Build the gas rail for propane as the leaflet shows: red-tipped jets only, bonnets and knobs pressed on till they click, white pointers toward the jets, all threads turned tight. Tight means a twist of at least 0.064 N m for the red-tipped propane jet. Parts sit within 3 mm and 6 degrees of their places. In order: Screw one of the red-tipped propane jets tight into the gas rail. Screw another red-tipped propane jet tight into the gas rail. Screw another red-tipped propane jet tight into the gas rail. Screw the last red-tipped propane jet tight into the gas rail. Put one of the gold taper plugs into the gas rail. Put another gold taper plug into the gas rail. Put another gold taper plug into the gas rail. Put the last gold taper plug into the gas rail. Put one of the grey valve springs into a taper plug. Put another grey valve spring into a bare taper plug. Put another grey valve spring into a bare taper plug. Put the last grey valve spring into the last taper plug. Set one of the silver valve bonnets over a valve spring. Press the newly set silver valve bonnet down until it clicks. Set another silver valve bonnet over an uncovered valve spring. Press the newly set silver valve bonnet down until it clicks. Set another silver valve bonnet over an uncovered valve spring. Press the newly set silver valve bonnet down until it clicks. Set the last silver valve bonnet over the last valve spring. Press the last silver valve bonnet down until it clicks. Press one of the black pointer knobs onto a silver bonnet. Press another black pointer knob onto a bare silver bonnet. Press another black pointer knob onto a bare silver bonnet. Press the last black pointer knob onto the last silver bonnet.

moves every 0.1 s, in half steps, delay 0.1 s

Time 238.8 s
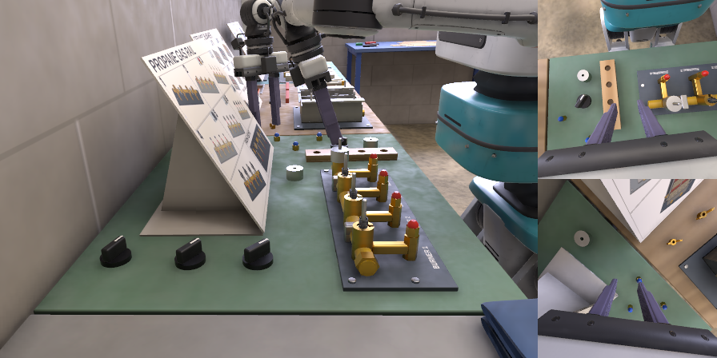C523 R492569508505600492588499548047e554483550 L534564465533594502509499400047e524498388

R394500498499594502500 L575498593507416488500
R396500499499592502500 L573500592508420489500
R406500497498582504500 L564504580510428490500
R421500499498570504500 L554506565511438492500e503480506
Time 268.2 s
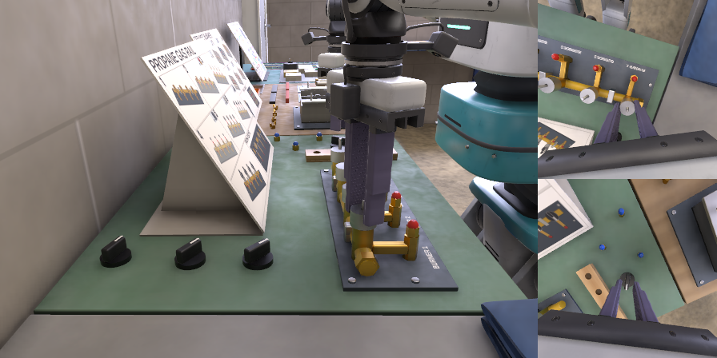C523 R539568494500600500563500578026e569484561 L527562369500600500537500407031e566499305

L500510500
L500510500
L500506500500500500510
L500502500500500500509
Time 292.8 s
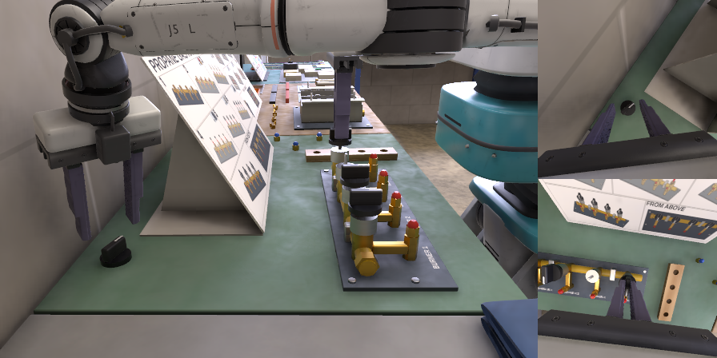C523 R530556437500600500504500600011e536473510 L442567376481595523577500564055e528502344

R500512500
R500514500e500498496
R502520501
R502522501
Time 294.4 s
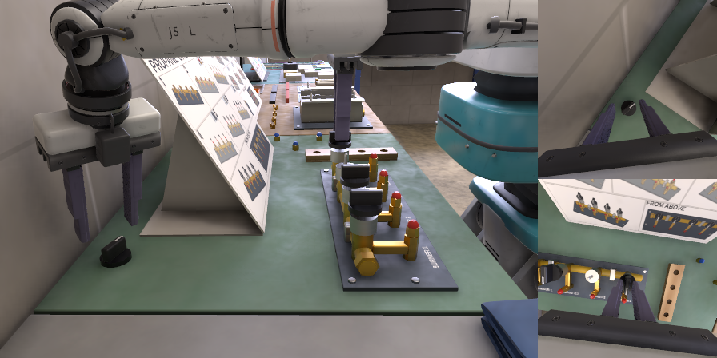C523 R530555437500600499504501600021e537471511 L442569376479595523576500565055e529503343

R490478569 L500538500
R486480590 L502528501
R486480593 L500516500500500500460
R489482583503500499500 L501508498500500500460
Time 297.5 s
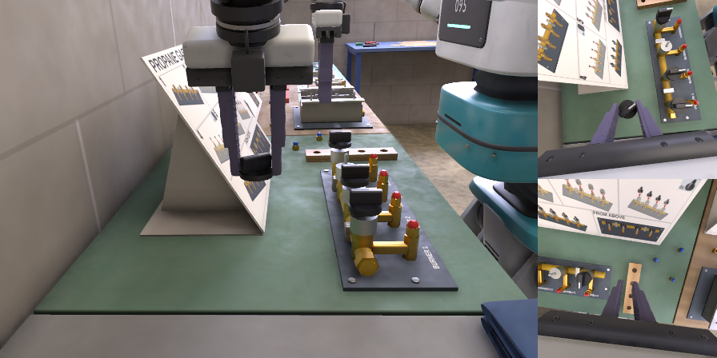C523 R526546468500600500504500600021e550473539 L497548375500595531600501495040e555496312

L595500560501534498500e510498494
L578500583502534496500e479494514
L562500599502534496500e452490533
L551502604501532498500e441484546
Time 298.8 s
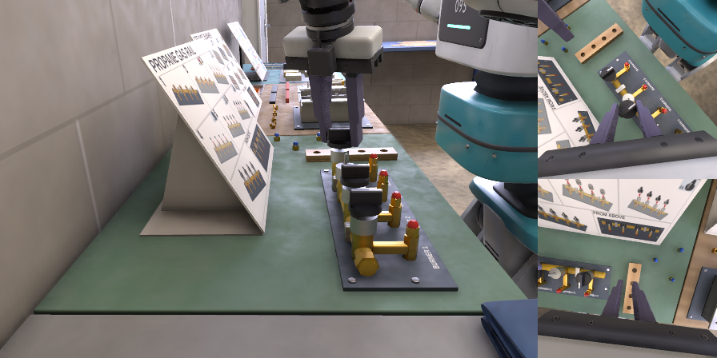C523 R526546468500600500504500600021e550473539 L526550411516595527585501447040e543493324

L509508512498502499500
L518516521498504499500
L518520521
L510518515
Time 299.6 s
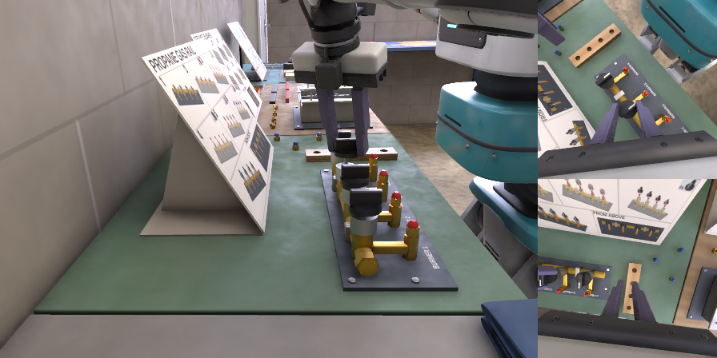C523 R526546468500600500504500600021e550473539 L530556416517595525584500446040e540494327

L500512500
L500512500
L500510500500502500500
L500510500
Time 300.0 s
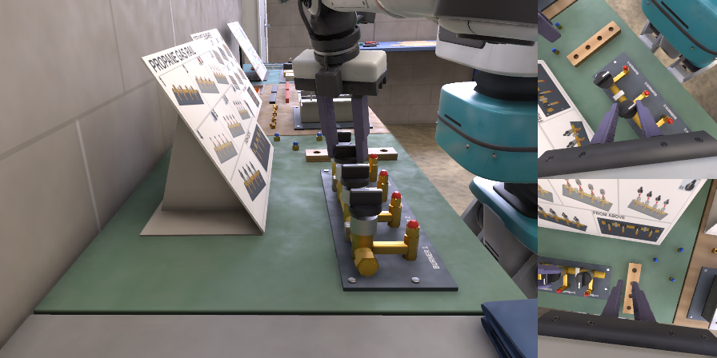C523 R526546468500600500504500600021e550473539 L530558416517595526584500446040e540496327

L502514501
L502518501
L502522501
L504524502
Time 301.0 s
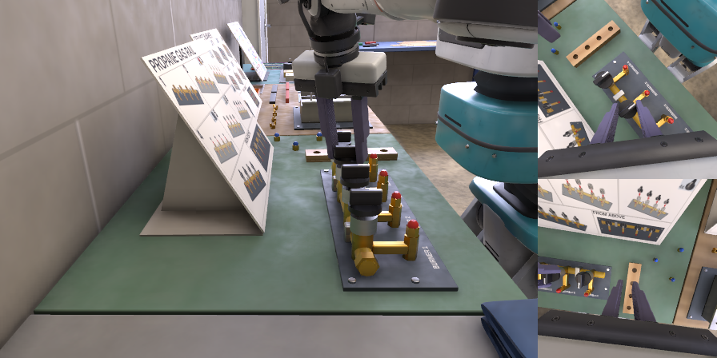C523 R526546468500600500504500600021e550473539 L530559416517595525584499445040e539496327

hold
L500496500
L500478500
L496454498499500502500
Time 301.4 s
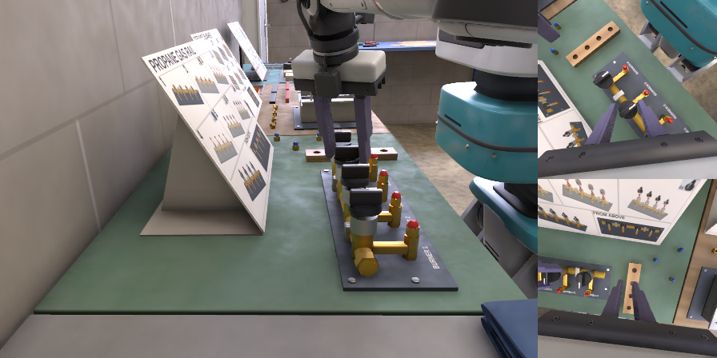C523 R526545468500600500504500600021e550473539 L530558416517595525584499445050e539496327

L489428487488500509500
L480412473475500516500e496430528
L478410470470500518500e497422535
L480422473471500516500e499432536
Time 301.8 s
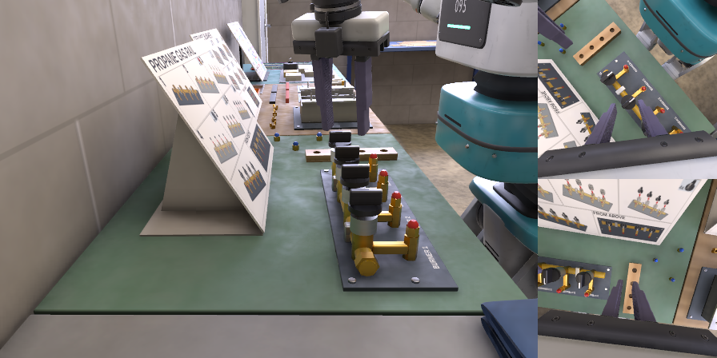C523 R526545468500600500504500600021e550473539 L527543413510598517584500445050e539486330

L484444480480500512500
L490464485487500507500
L495482493494500503500
hold
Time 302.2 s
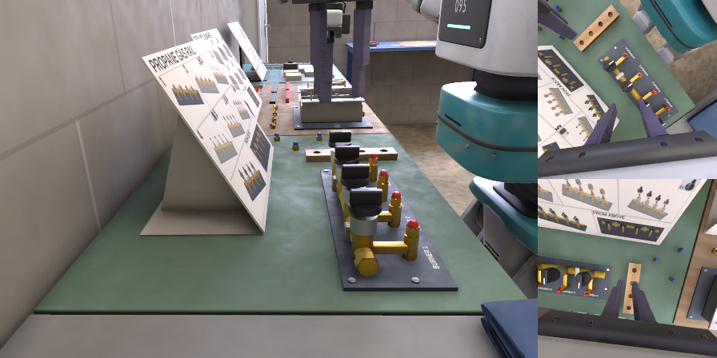C523 R526546468500600500504500600021e550473539 L524530408501600501584500445050e540476335

hold
hold
hold
hold
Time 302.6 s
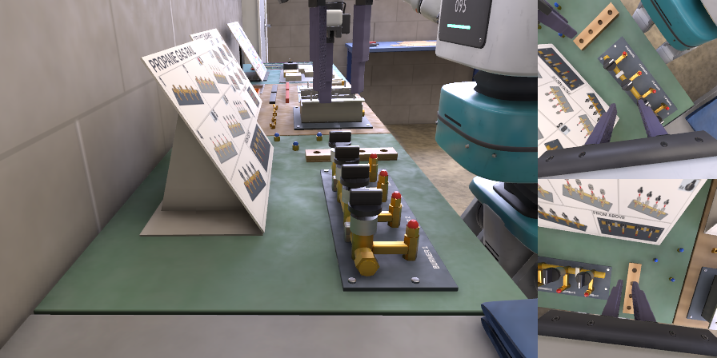C523 R526546468500600500504500600021e550473539 L524529408500600500584500445050e540475336

hold
hold
hold
hold
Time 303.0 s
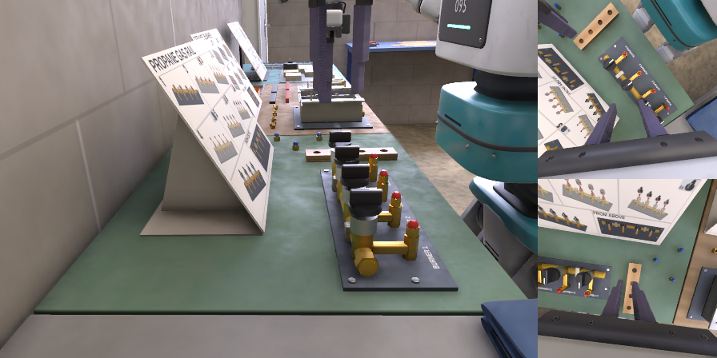C523 R526546468500600500504500600021e550473539 L524529408500600500584500445050e540475336

done
